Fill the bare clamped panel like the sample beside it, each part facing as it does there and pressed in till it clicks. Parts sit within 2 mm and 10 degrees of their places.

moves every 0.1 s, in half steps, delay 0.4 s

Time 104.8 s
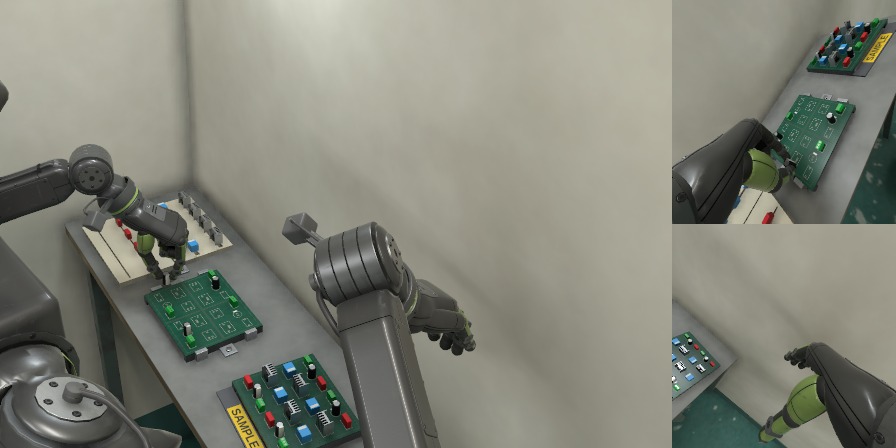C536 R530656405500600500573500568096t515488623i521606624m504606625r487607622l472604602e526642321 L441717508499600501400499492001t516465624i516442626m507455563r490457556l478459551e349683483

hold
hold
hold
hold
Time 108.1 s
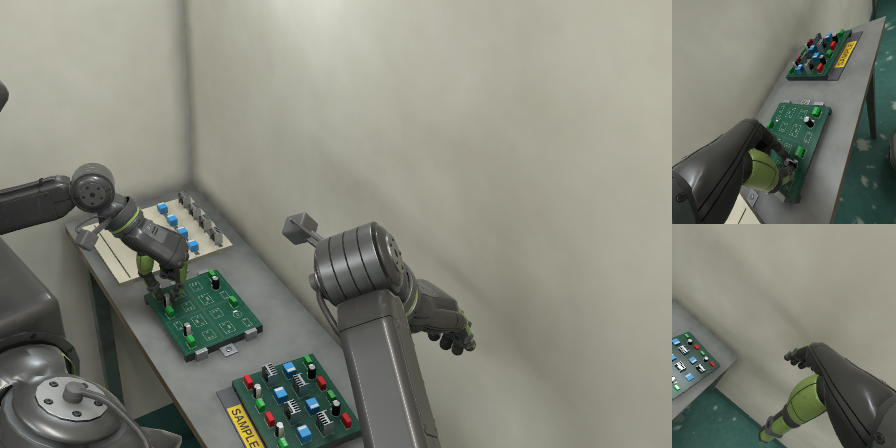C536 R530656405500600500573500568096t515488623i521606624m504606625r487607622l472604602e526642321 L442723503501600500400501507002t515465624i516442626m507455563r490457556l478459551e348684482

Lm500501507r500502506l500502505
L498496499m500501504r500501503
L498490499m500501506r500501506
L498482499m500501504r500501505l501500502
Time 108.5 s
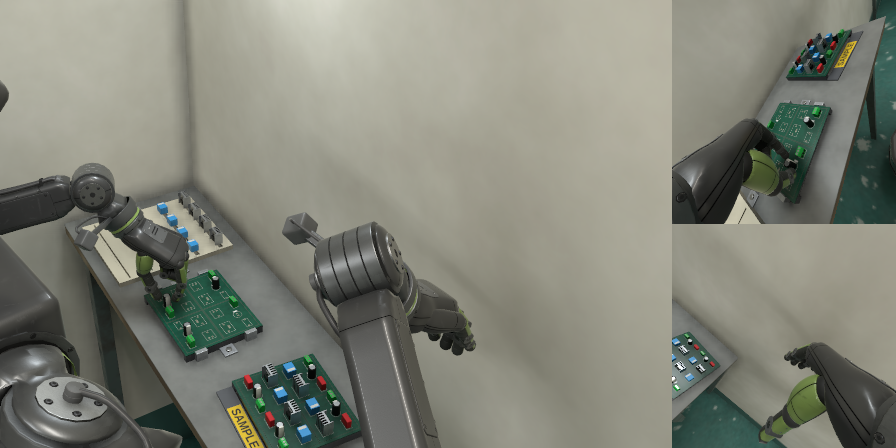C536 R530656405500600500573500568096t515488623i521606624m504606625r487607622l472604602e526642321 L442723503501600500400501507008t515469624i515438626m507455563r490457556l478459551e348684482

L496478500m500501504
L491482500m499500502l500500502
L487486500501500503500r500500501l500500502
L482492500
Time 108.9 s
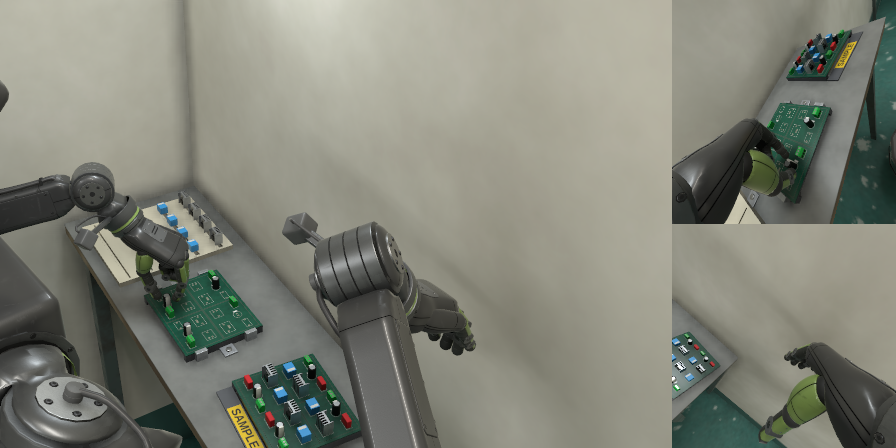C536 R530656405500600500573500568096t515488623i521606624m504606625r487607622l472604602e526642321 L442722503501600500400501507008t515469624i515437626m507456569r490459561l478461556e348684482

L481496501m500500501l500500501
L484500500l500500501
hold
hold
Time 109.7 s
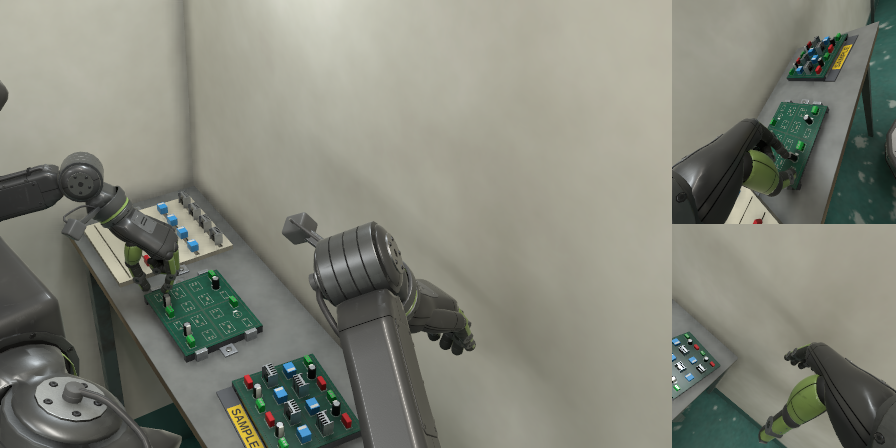C536 R530656405500600500573500568096t515488623i521606624m504606625r487607622l472604602e526642321 L438718503500600500400500507007t515469624i515437626m506457574r490459566l478461559e344681483

L504518497
L501528498
L498536499i499496500e505516487
L494536499i499493501
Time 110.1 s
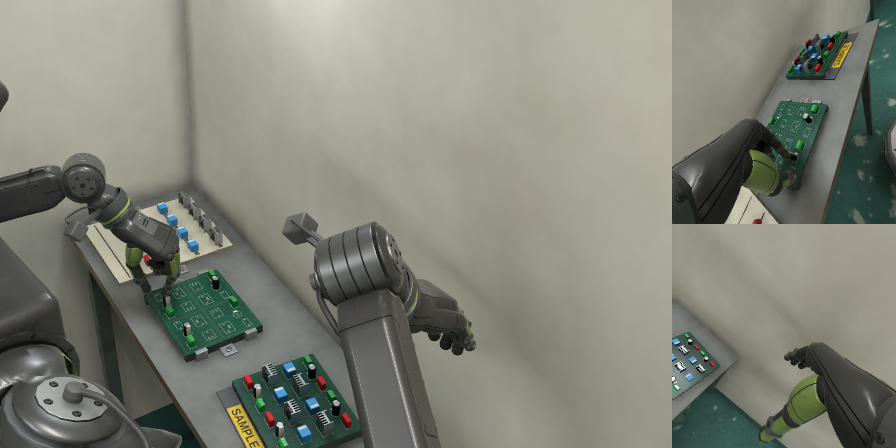C536 R530656405500600500573500568096t515488623i521606624m504606625r487607622l472604602e526642321 L438719503499600501400499507007t515469624i515437626m506457574r490459566l478461560e345681483

Li498490503
L488520498i498488504
L488508498i498487505
L488500498i498487504
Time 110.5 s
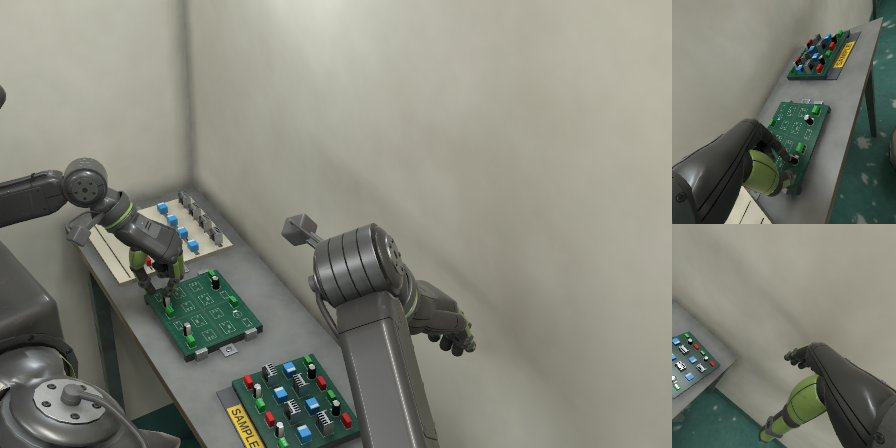C536 R530656404500600500573500568096t515488623i521606624m504606625r487607622l472604602e526642321 L440720503501600501400501507004t515469624i516444623m506457574r490459566l478461560e346682482

L489494499i498488503
L494490499i498490502
L498490499
L499492497i500504499
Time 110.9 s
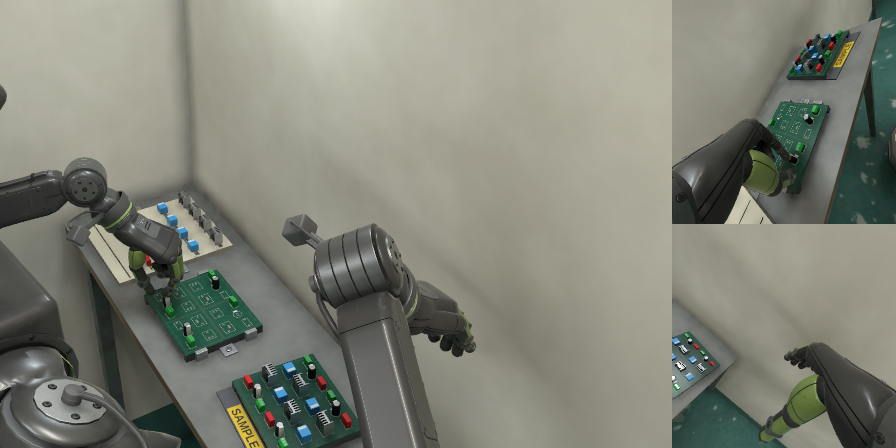C536 R530656404500600500573500568096t515488623i521606624m504606625r487607622l472604602e526642321 L439720503500600501400500507005t515469624i516441624m506456575r490459566l478461560e346682482

Li501507498
L498496499
hold
Lt500501500i500499500
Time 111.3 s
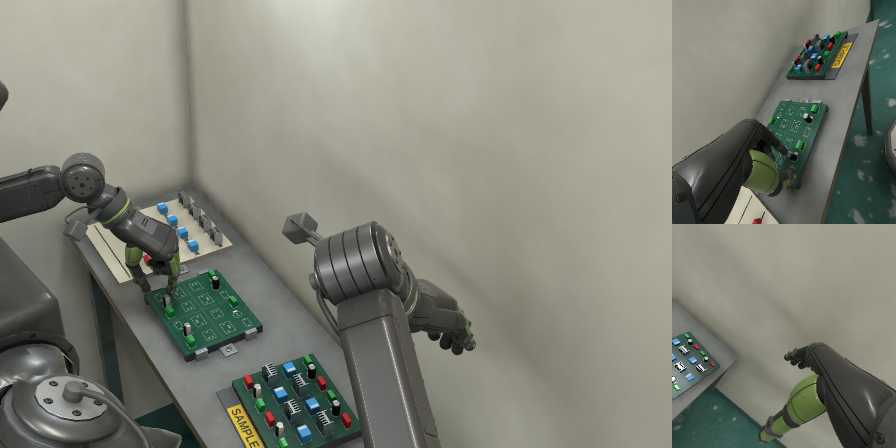C536 R530656405500600500573500568096t515488623i521606624m504606625r487607622l472604602e526642321 L438719503499600501400499507011t515469624i514430627m506456575r490459566l478461560e345681483

L498496499i500499500
L497492501
L497490505500490500500
L495490513500478500500
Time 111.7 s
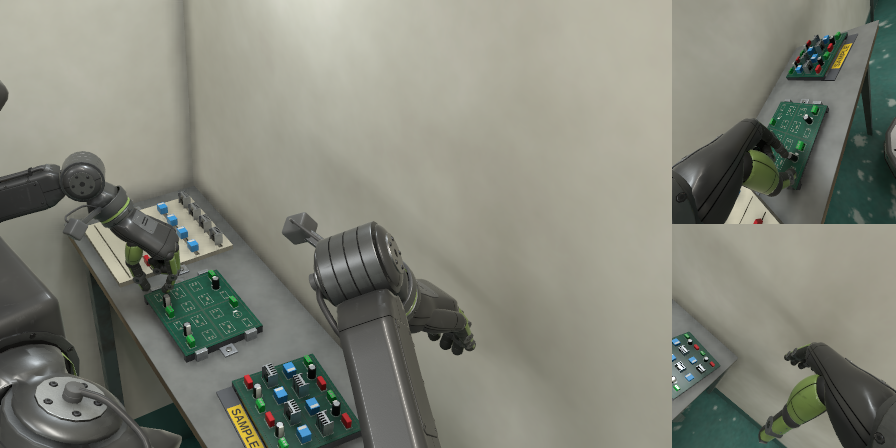C536 R530656405500600500573500568096t515488623i521606624m504606625r487607622l472604602e526642321 L438718503499600501400499507008t515469624i515436625m506457574r490459566l478461560e345681483

L492494528500458500500
L487498541498438499500e496518478
L484498551498424499500e504530471
L483500557498416499500
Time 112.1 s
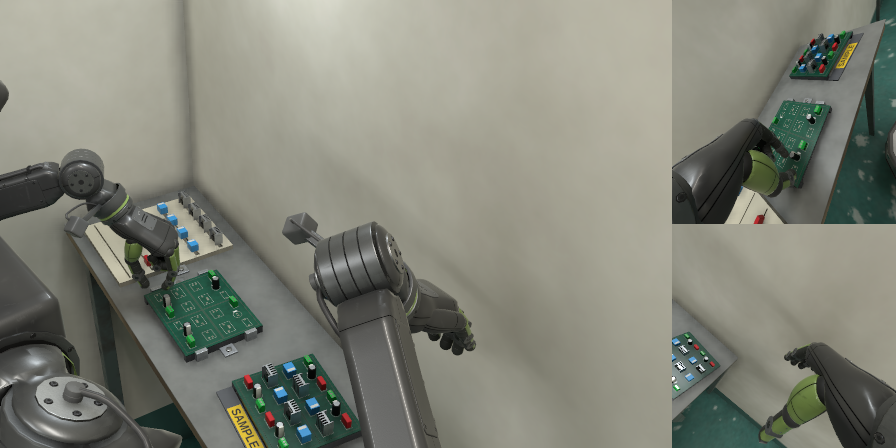C536 R530656405500600500573500568096t515488623i521606624m504606625r487607622l472604602e526642321 L438717504498600501400498501009t515470624i515436625m506457574r490459566l478461560e345681483

L484500560498412499500
L482500559500410500500
L482498559501410498500
L485498558501410498500
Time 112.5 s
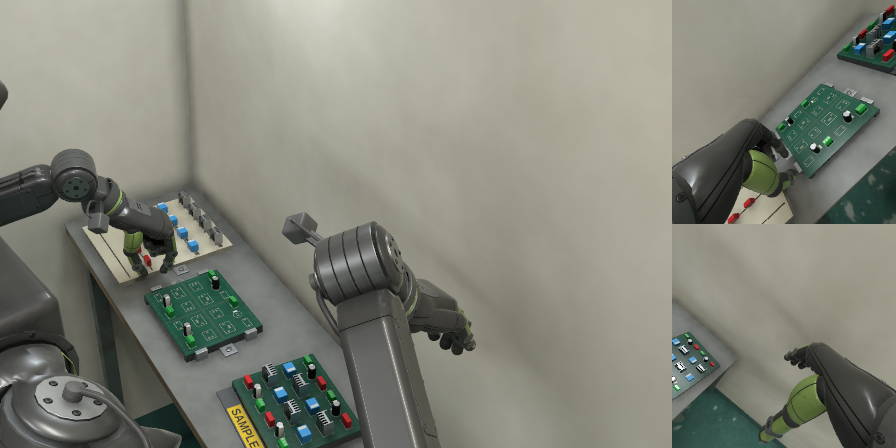C536 R530656405500600500573500568096t515488623i521606624m504606625r487607622l472604602e526642321 L435717514499600499411499455009t515470624i515436625m506457574r490459566l478461560e344684479

L485498558500412500500
L483498557500412500500
L482498559501412498500
L485498558501412498500
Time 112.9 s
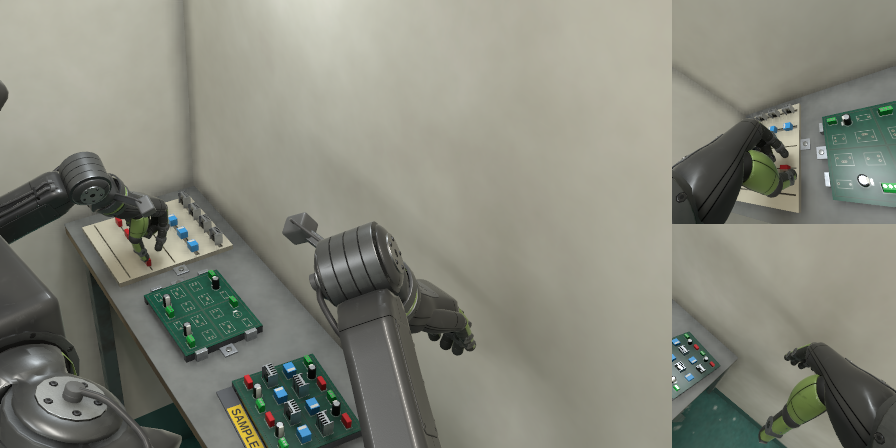C536 R530656405500600500573500568096t515488623i521606624m504606625r487607622l472604602e526642321 L431717527503600498458499409009t515470624i515436625m506457574r490459566l478461560e353692474

L485498558500410500500
L485498558502412501500
L485500553502418501500e582468533
L487502545502428501500
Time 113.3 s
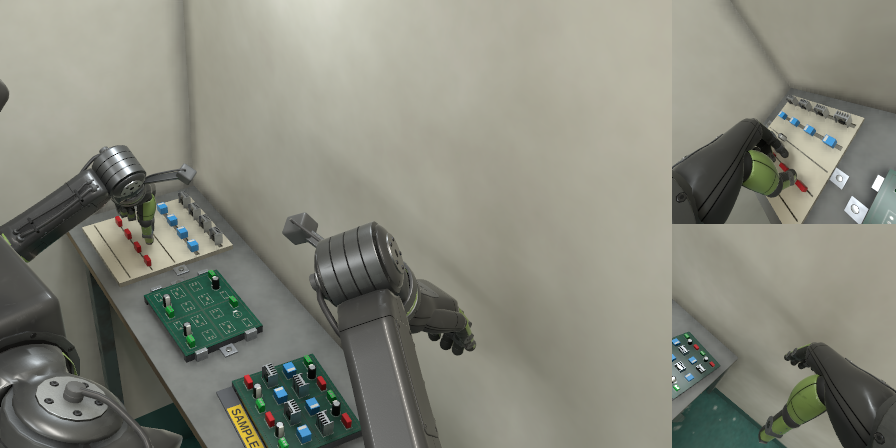C536 R530656405500600500573500568096t515488623i521606624m504606625r487607622l472604602e526642321 L428717540505600500523499403009t515470624i515436625m506457575r490459566l478461560e370697474

L491506534502446501500
L493512521502466501500
L495510509501484498500
L496506503
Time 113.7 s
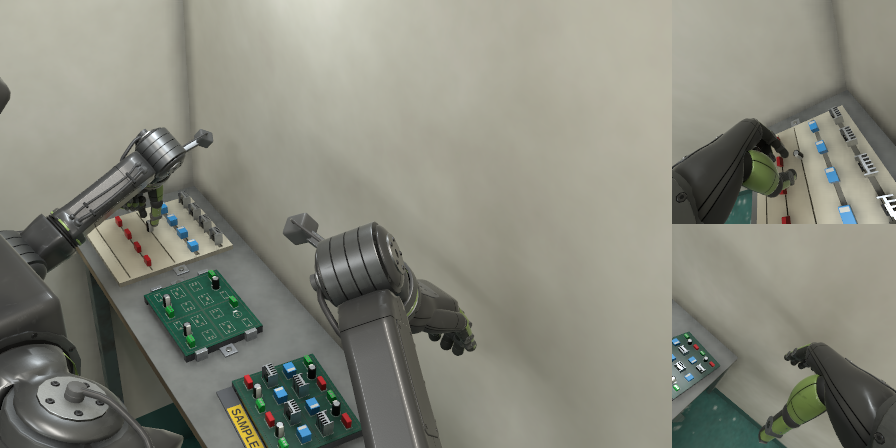C536 R530656405500600500573500568096t515488623i521606624m504606625r487607622l472604602e526642321 L425718552504600504576499436009t515470624i515436625m506457575r490459566l478461560e389693479

L498502499500500500500
L498500499
hold
hold
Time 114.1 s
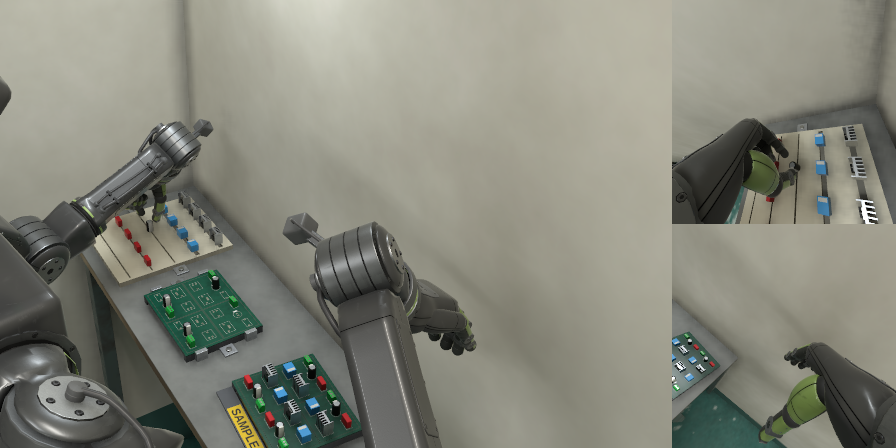C536 R530656405500600500573500568096t515488623i521606624m504606625r487607622l472604602e526642321 L424720556504600506589499454009t515470624i515436625m506457575r490459566l478461560e397688483

L498508499502502501500
L498516499502504501500
L498516499
L498512499
L498508499
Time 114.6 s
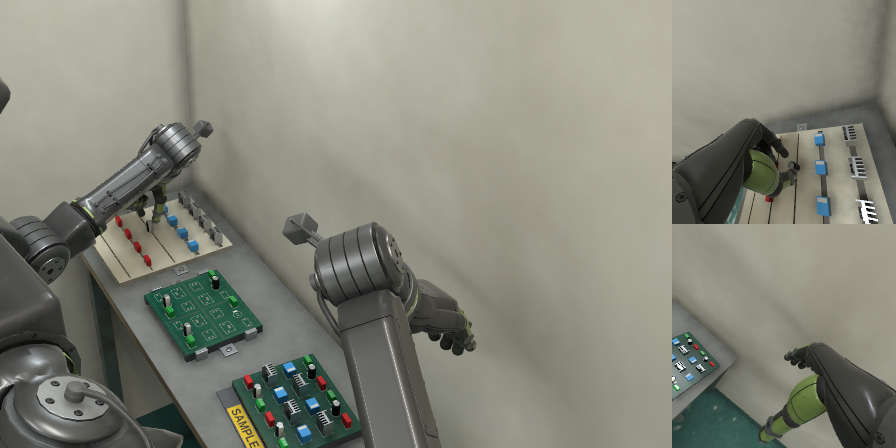C536 R530656405500600500573500568096t515488623i521606624m504606625r487607622l472604602e526642321 L424720556504600505589499454009t515470624i515436625m506457575r490459566l478461560e397688483

L498504499t500495500i500504500
L498500499500498500500
L498498499500496500500i500505500
Lt500496500i501505500
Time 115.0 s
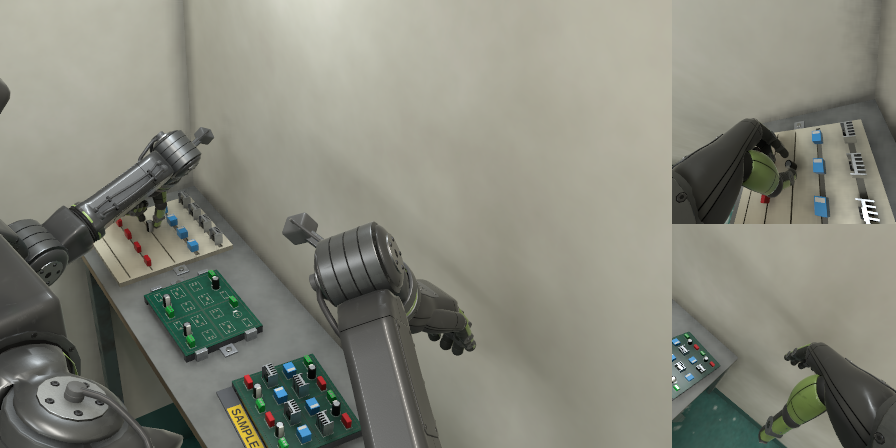C536 R530656405500600500573500568096t515488623i521606624m504606625r487607622l472604602e526642321 L424724556503600506588500452009t515470624i515436625m506457575r490459566l478461560e397689482

L498500499t500496500i501505500
Lt501495498i501505498m500500499
Lt501488496i501511496m500500497r500500497l501500497
Lt502483493i503516493
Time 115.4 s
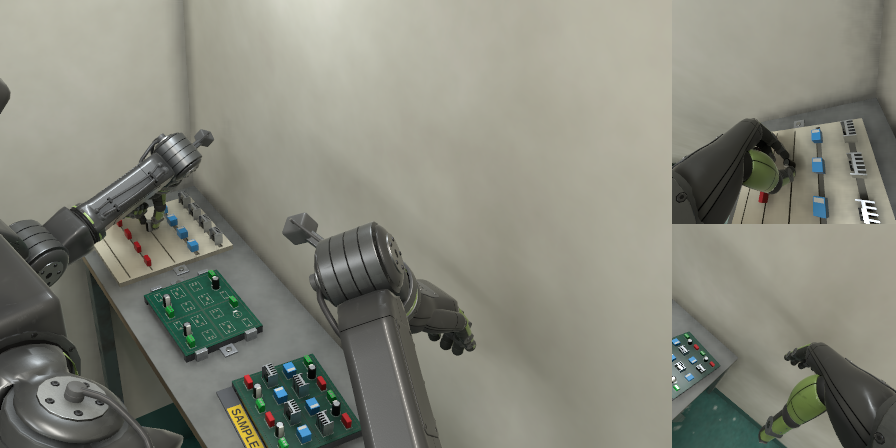C536 R530656405500600500573500568096t515488623i521606624m504606625r487607622l472604602e526642321 L423725556503600506589500454003t515466624i515439626m506457574r490459566l478461560e397689481

Li503515494m500500497r500500497
Li503516494m500500497r500500497l501500497
Lt501484495m500500497
Lm500500497r500500497l500500498
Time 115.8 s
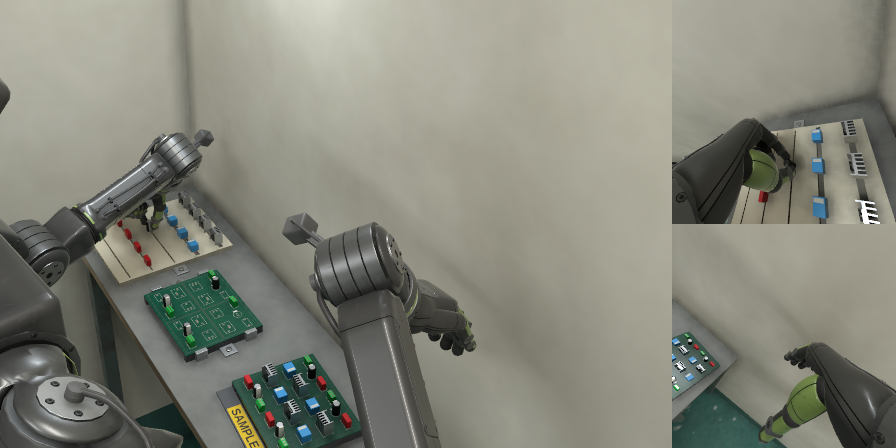C536 R530656405500600500573500568096t515488623i521606624m504606625r487607622l472604602e526642321 L423725556503600506589500454001t515465624i516442625m506456573r490459565l479461559e397689481

L498492499m500500497r500500497l500500498
L498484499
L502468496500504500500m500500497r499499497l500499498
L505454491500514500500
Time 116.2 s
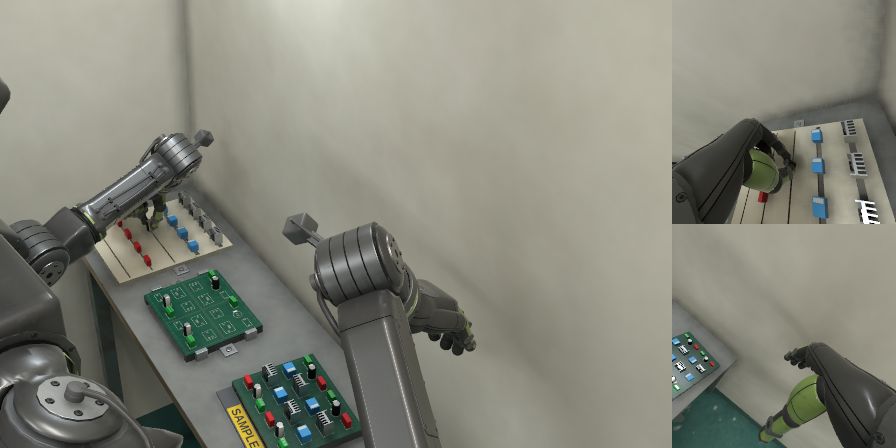C536 R530656405500600500573500568096t515488623i521606624m504606625r487607622l472604602e526642321 L423725556503600506589500454000t516464624i517442625m506456569r491460561l480461555e397689481

L516456479501532498500t502485494m500500497
L525466466501552498500
L536482454500572500500m500499498r500499499l500499499e446526482
L543494446500586500500
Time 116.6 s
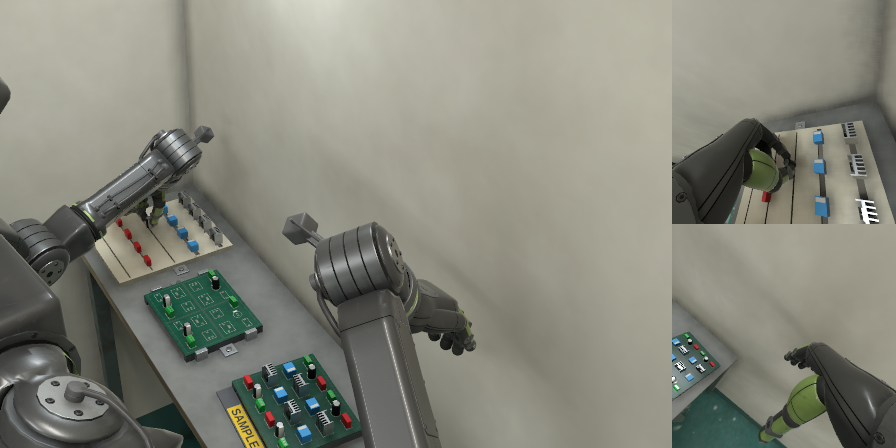C536 R530656405500600500573500568096t515488623i521606624m504606625r487607622l472604602e526642321 L424721556503600506588500453000t515464624i517442625m506456566r490459558l479460553e397689482

L547500441500592500500
L547498441500594500500
L547498441498594499500
L549500442499594497500e442496503
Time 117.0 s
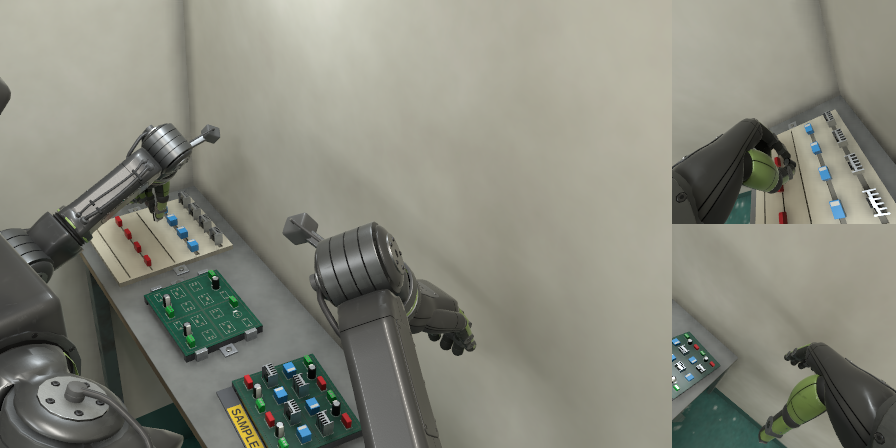C536 R530656405500600500573500568096t515488623i521606624m504606625r487607622l472604602e526642321 L430714549505600505565500424000t516464624i517442625m506456563r490459557l479459552e390693479

L549500442499594497500
L549498442498594499500
L548496444498592499500
L548498444499592497500
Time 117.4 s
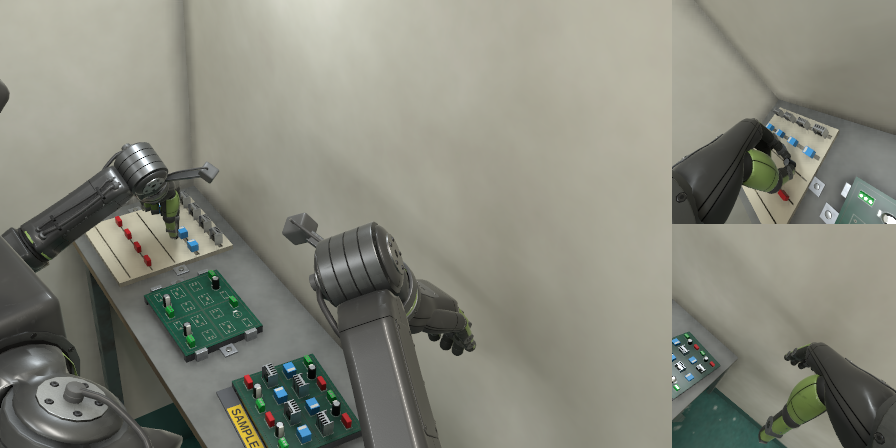C536 R530656405500600500573500568096t515488623i521606624m504606625r487607622l472604602e526642321 L441714536506600500500500400000t516464624i517442625m506455562r490458556l478459551e376696476

L551498443499594497500t503485495r500499499l500499500
L551498443498594499500
L550496445498594499500
L548498444499592497500
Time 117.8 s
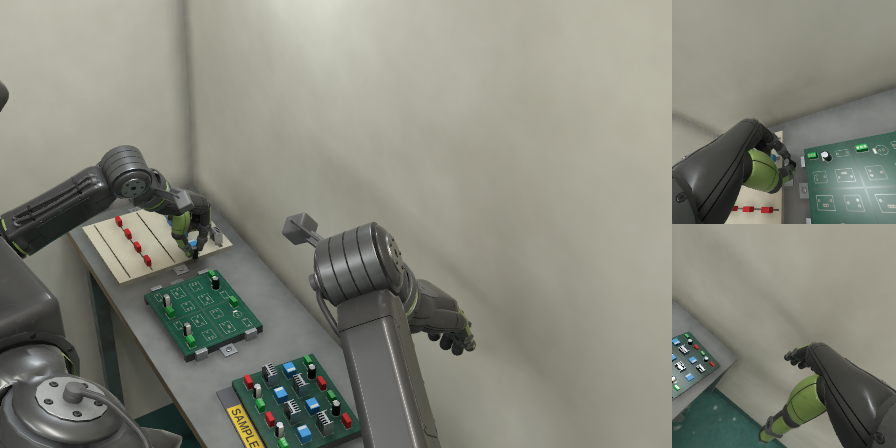C536 R530656405500600500573500568096t515488623i521606624m504606625r487607622l472604602e526642321 L452714523504600496435499424000t516464624i517442625m506455562r490458556l478459551e368693479

L547504446499586497500
L542510452500576500500
L530520466500556500500
L518526480498536499500
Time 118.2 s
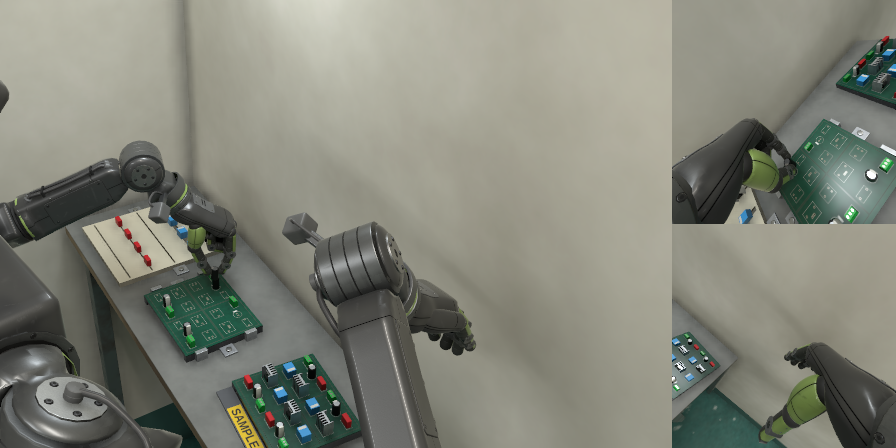C536 R530656405500600500573500568096t515488623i521606624m504606625r487607622l472604602e526642321 L463715511500600494401499484000t517464624i517442625m506455562r490457556l478458551e372688486

L507522490498518499500
L500512496
hold
L497500501
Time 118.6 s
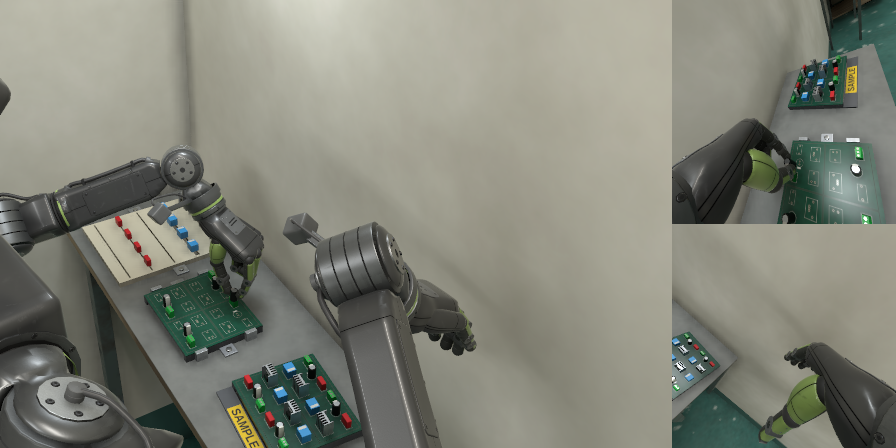C536 R530656405500600500573500568096t515488623i521606624m504606625r487607622l472604602e526642321 L472718501496600494408499539000t517464624i517442625m506455562r490457556l478458551e384685489

hold
hold
L498498499501506498500
L497500501500512496500
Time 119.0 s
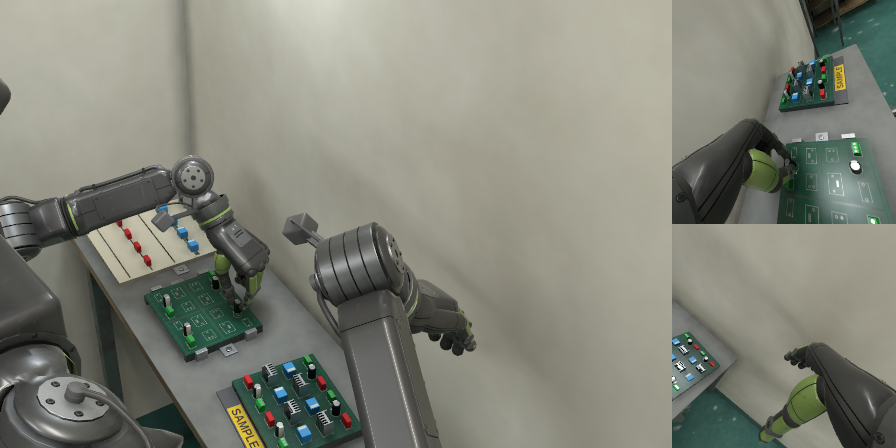C536 R530656405500600500573500568096t515488623i521606624m504606625r487607622l472604602e526642321 L473721499496600494411499546000t517464624i517442625m506455562r490457556l478458551e387685489

L497504501500512496500
L497504501499508497500
L498502499
L498502499
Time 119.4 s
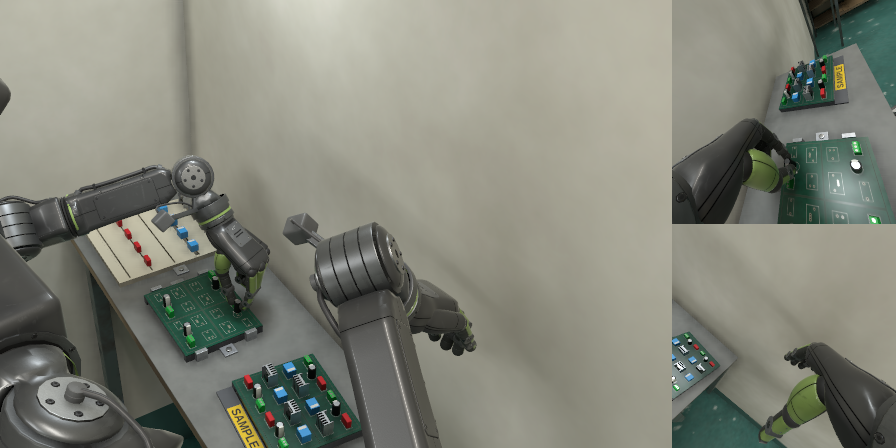C536 R530656405500600500573500568096t515488623i521606624m504606625r487607622l472604602e526642321 L473721499497600494412500547000t517464624i517442625m506455562r490457556l478458551e387685489

hold
hold
hold
L499498502
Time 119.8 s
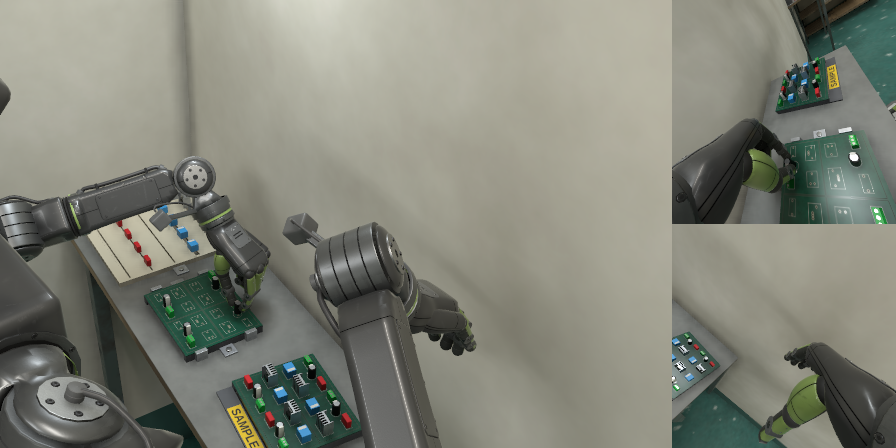C536 R530656405500600500573500568096t515488623i521606624m504606625r487607622l472604602e526642321 L473722500498600494415502553000t517464624i517442625m506455562r490457556l478458551e387685489

L497498501
L496498500
L496500500
L498500499
hold
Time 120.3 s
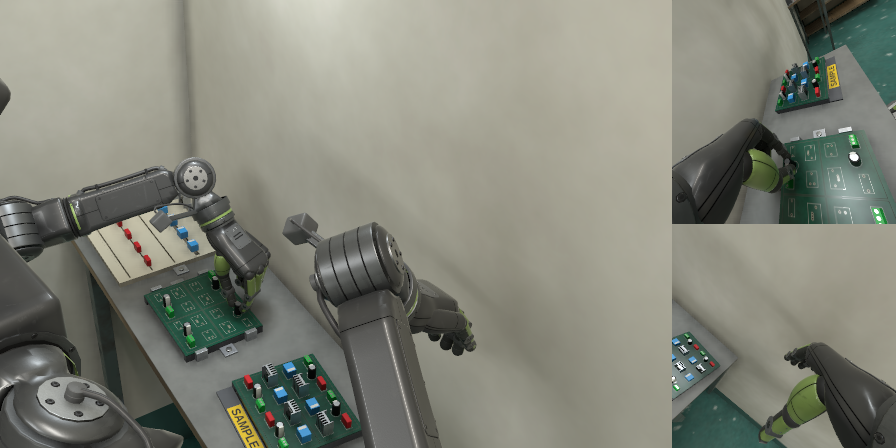C536 R530656405500600500573500568096t515488623i521606624m504606625r487607622l472604602e526642321 L473723500498600494415502553000t517464624i517442625m506455562r490457556l478458551e388685489

hold
hold
L498498499t500492498i500509497
Lt499500500i500501500
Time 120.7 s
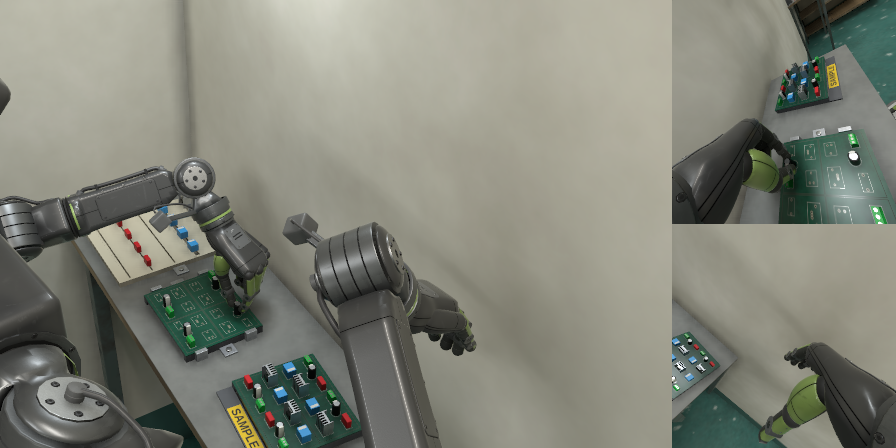C536 R530656405500600500573500568096t515488623i521606624m504606625r487607622l472604602e526642321 L473723500498600494415502553000t517464624i517442625m506455562r490457556l478458551e387685489

Lt500502500i500498500
Lt500503500i500497500
Li500498500
hold
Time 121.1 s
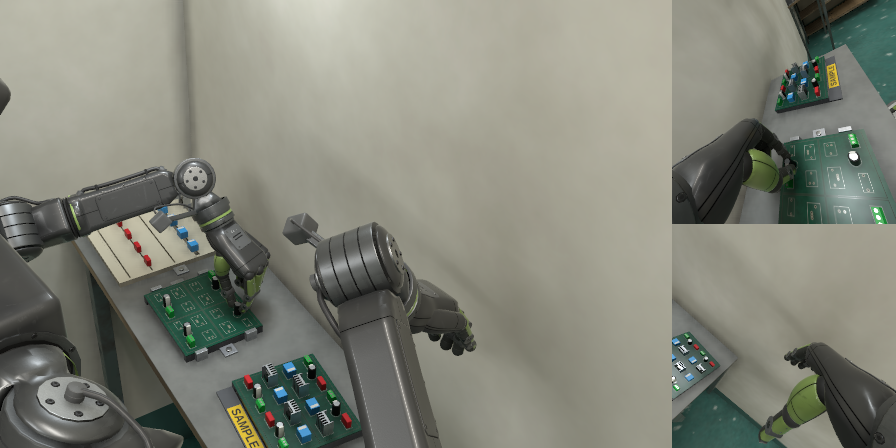C536 R530656405500600500573500568096t515488623i521606624m504606625r487607622l472604602e526642321 L473723500498600494415502553001t517464624i517442625m506455562r490457556l478458551e387685489

Lm500500502r500501502l500500502
Lt499501500i499499500m500501507r500502506l501502505
L498494499m500501505r500501504l501504505
L498488499m500502505r500501507l501502505
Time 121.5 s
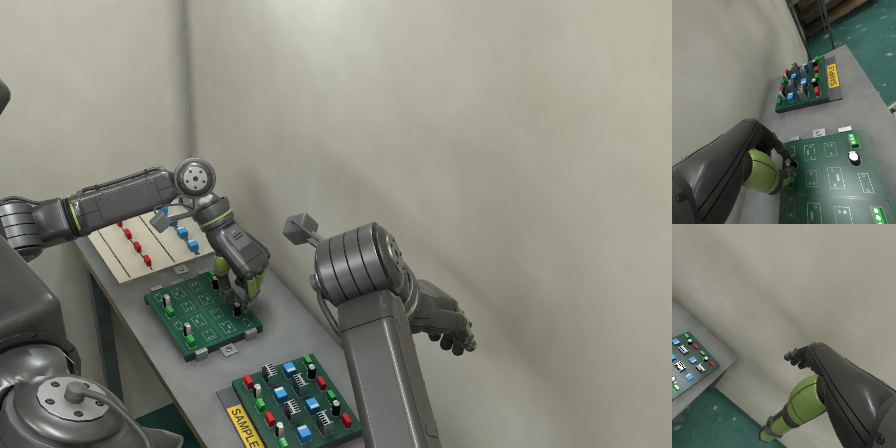C536 R530656405500600500573500568096t515488623i521606624m504606625r487607622l472604602e526642321 L473723500498600494415502553005t517467624i517439626m506455562r490457556l478458551e387685489

L497482501t499501500m500502504l500500503
L496480500503500499500m500501504l500500503
L492482502505500498500r500500502
L486486506507500499500m500499502
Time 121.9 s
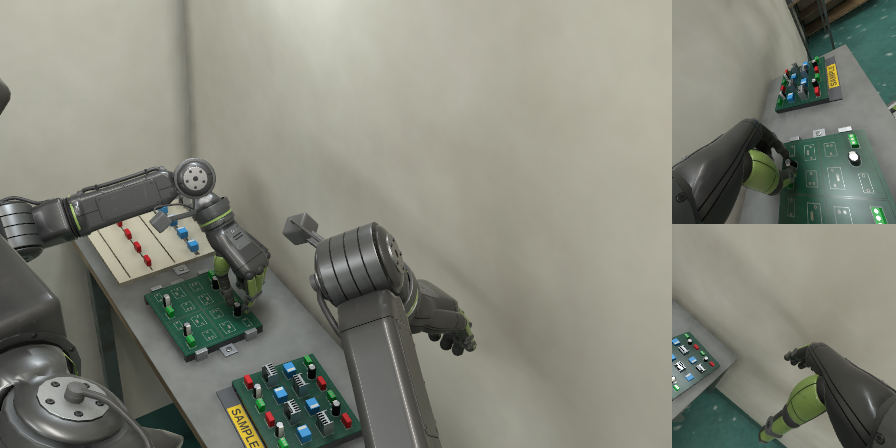C536 R530656405500600500573500568096t515488623i521606624m504606625r487607622l472604602e526642321 L473723500498600494415502553006t516468624i516438626m506456568r490459560l479460555e387685489

L481492506507500499500
L482496504507502499500
L486500504505502498500m500499501
L492500502503500499500m500499501
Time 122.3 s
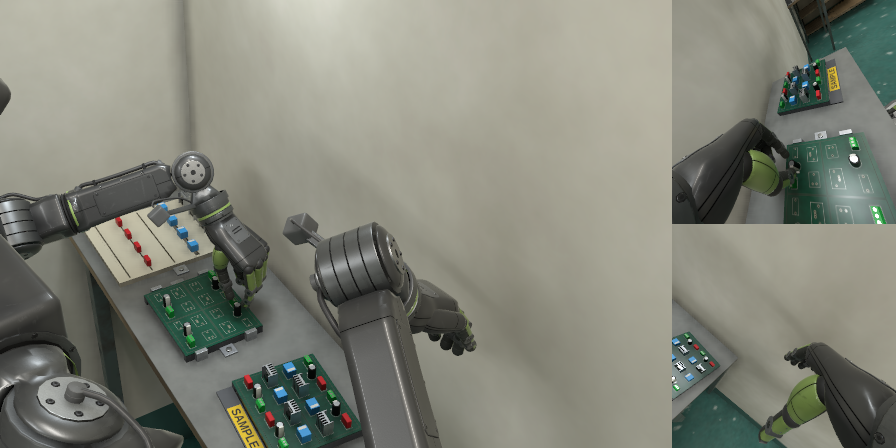C536 R530656405500600500573500568096t515488623i521606624m504606625r487607622l472604602e526642321 L472719500499600496415501553006t515469624i516437626m506458572r490460565l478461559e386684490

L498498499
hold
hold
L498502499
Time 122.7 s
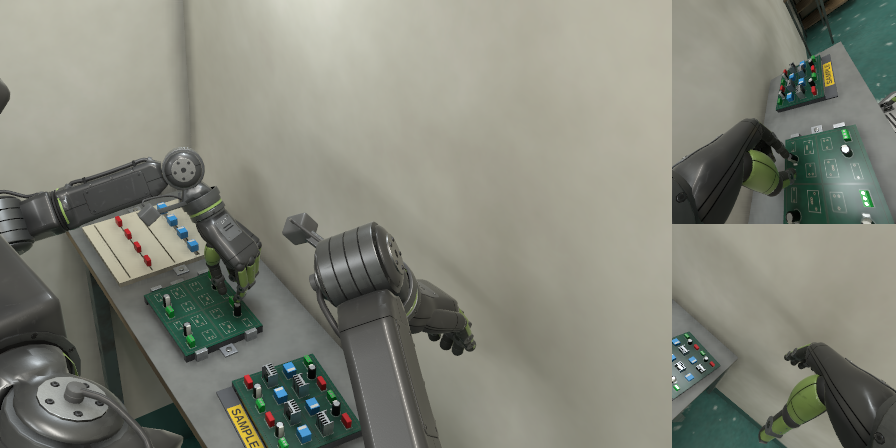C536 R530656405500600500573500568096t515488623i521606624m504606625r487607622l472604602e526642321 L469719501499600501416499553007t515469624i516437626m506457573r490460566l478461559e383684490

L498508499
L501514498
L504518497
L501528498i499499500
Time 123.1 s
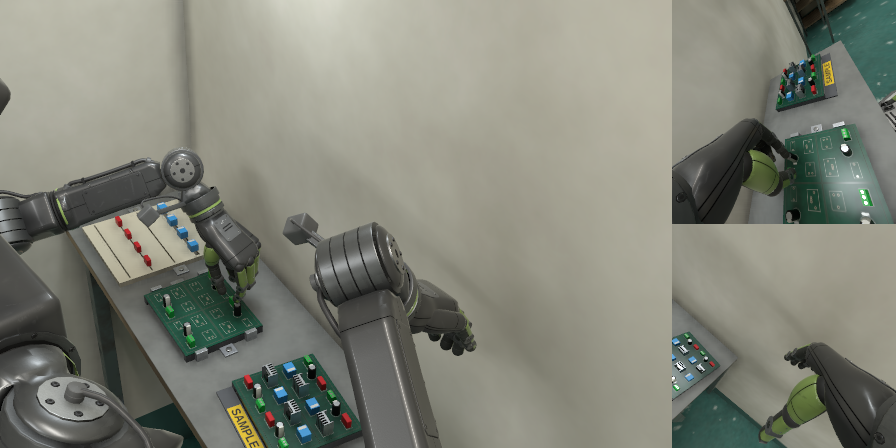C536 R530656405500600500573500568096t515488623i521606624m504606625r487607622l472604602e526642321 L469719501499600501415499553007t515469624i516437626m506456574r490460566l478461559e383684490

L496536500i499496501
L492536502i498493502
L489532503i498490503
L489520503i498488504
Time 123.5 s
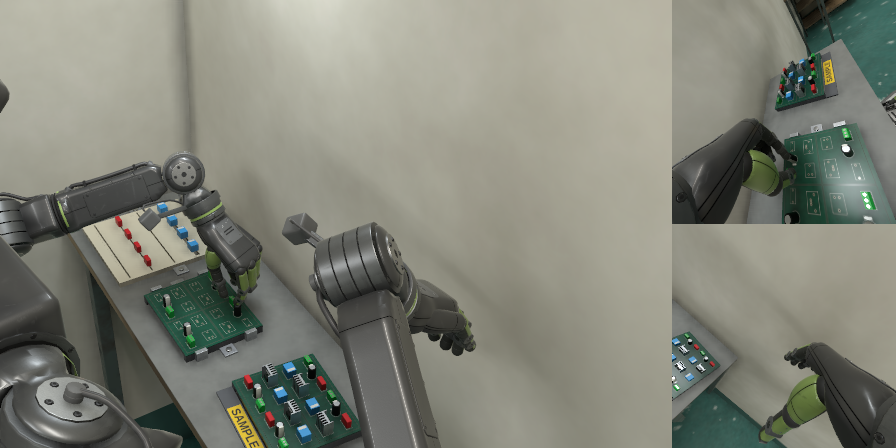C536 R530656405500600500573500568096t515488623i521606624m504606625r487607622l472604602e526642321 L470720501500600501415500553005t515469624i516441625m506456574r490460566l478461559e383685489

L488508505i497487504
L488500505i497487504
L491494504i498488503
L495490502i498489502
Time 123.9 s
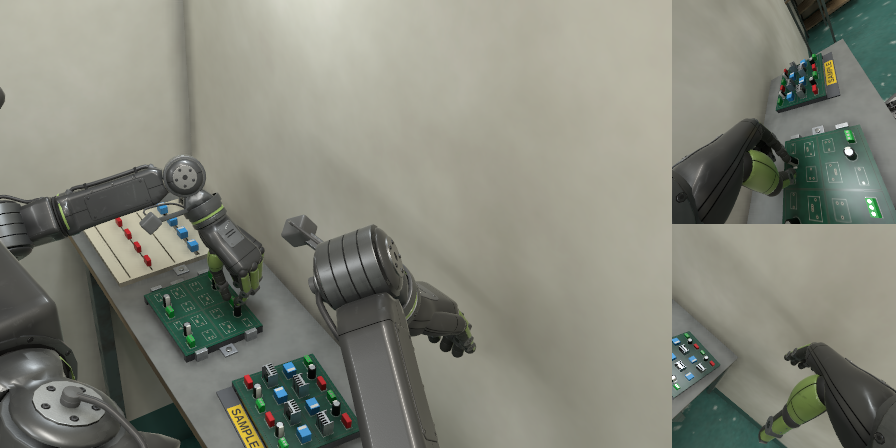C536 R530656404500600500573500568096t515488623i521606624m504606625r487607622l472604602e526642321 L471721500502600501415501553004t515469624i517445623m506456574r490460566l478461559e384685489

L496490500
L496490498i501503499
L498494499i501507498
Li501507498
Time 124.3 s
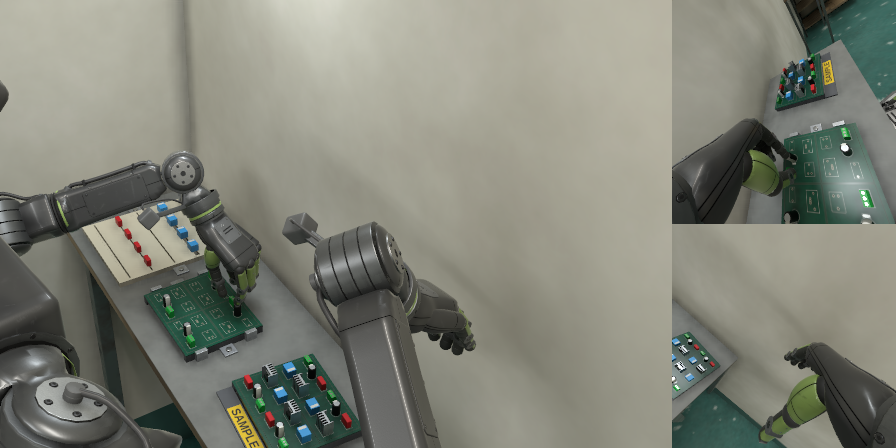C536 R530656405500600500573500568096t515488623i521606624m504606625r487607622l472604602e526642321 L469720501500600501415499553008t515469624i515435627m506456574r490460566l478461559e383684490

hold
hold
L498494499t501495499i501505499m500500499r500500499
L496492500498502499500t500501500i500499500m499500500r499500500
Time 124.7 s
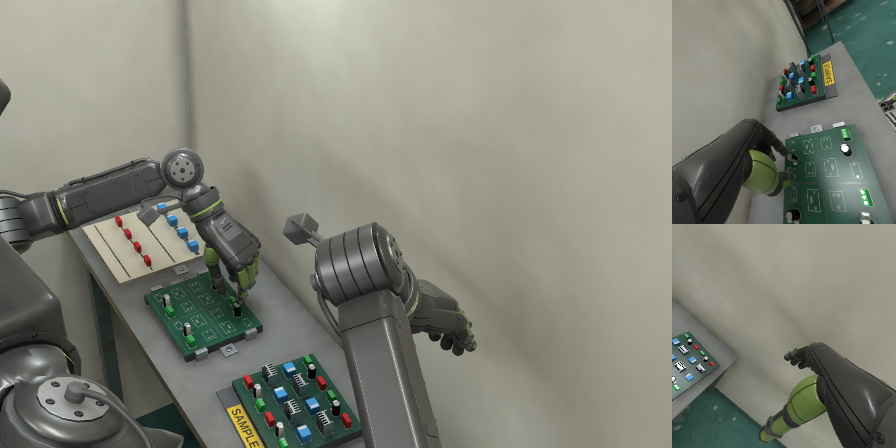C536 R530656405500600500573500568096t515488623i521606624m504606625r487607622l472604602e526642321 L469718501499600501415499553009t515469624i515434626m506456574r490460566l478461559e383684490

L486490506497512501500t500495499i500505499m500500499r500500499l501500499
L472490510496526503500t499502500i499498500m500500501r500500501l501500500
L451494519495550504500t500495499i500504499m500500499r500500499
L434498530494570508500t500502501i500498501m500500501r500500501l500500501
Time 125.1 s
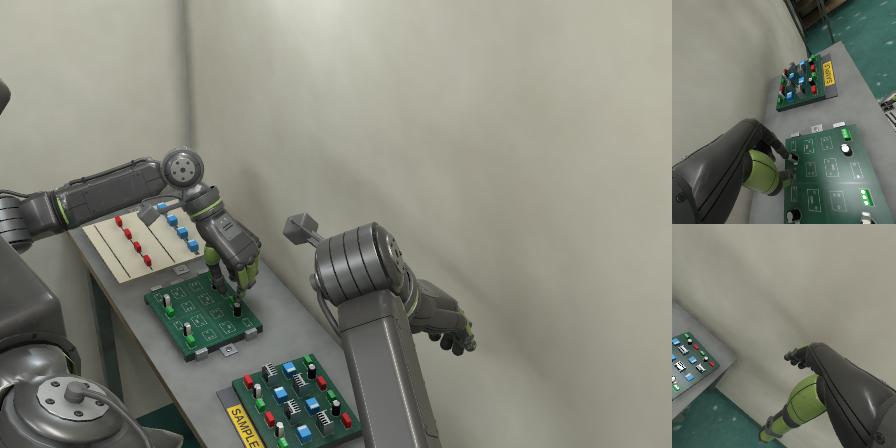C536 R530656405500600500573500568096t515488623i521606624m504606625r487607622l472604602e526642321 L469718501499600501415499553004t515467624i516439625m506456574r490460566l478461559e383684490

L422500540493584510500
L419500545493592512500e535436537
L417498553495594513500e535416544
L416498564500594513500e535412541
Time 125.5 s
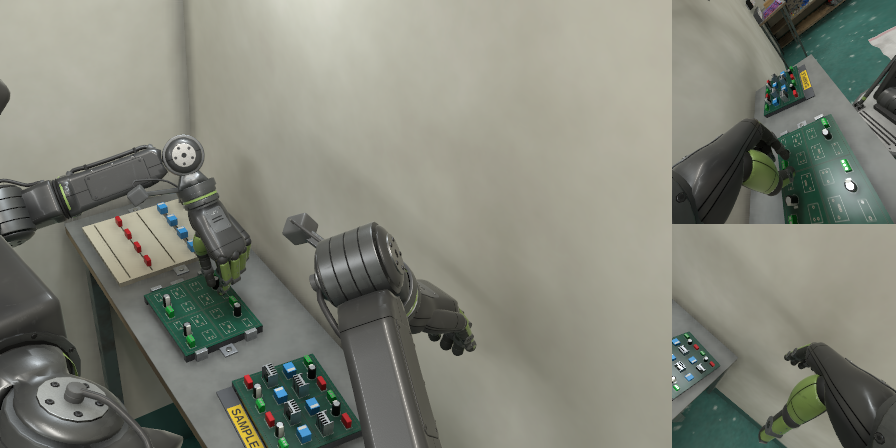C536 R530656405500600500573500568096t515488623i521606624m504606625r487607622l472604602e526642321 L461717505497600499433499575002t515465623i516441624m506456574r490460565l479461559e384681493

L417498574501594514500e536416531
L419498579503592515500e532424521
L424500582505588512500e518436517
L431504579506580510500e505458512
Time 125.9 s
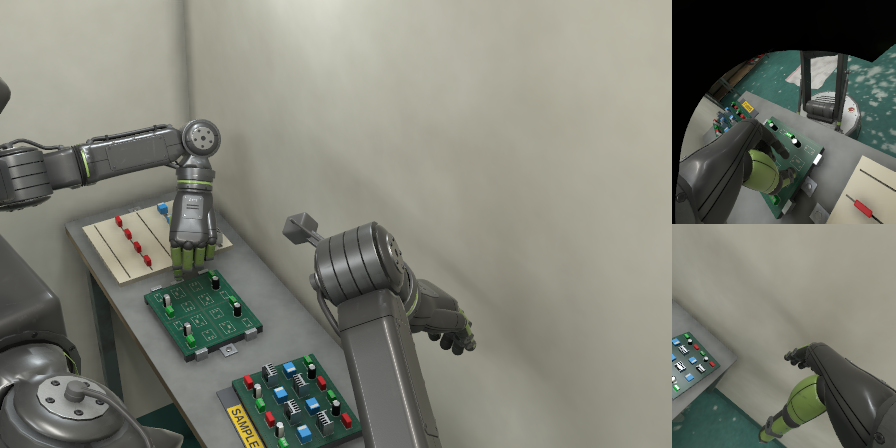C536 R530656405500600500573500568096t515488623i521606624m504606625r487607622l472604602e526642321 L444717515487599500495499600006t515468624i516438625m506456574r490460566l479461560e390667501

L447512560507560508500e499484506
L467518537504540505500e495498502
L483518518504520502500
L494510506
